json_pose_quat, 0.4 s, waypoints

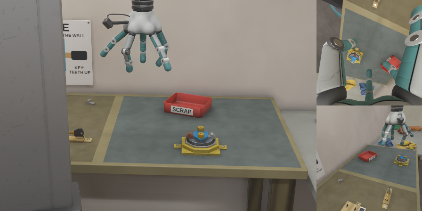R 312 -362 234, 0 0 -100, 67 -75 0, 85, tips 0 -57 147, 113 -37 129, 28 38 147, -28 38 147, -113 -37 129. Camera -1098 -96 647, 91 -20 -35, -21 -98 1
{"arm": {"position": [0.312, -0.362, 0.234], "rotation": [0.002, -0.934, -0.357, -0.002], "gripper": 0.085, "thumb": [0.000, -0.057, 0.147], "index": [0.113, -0.037, 0.129], "middle": [0.028, 0.038, 0.147], "ring": [-0.028, 0.038, 0.147], "little": [-0.113, -0.037, 0.129]}}

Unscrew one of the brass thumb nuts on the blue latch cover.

{"arm": {"position": [0.253, -0.436, 0.235], "rotation": [0.003, -0.999, 0.051, 0.000], "gripper": 0.052, "thumb": [0.000, -0.041, 0.147], "middle": [0.016, 0.023, 0.147], "ring": [-0.017, 0.022, 0.147]}}
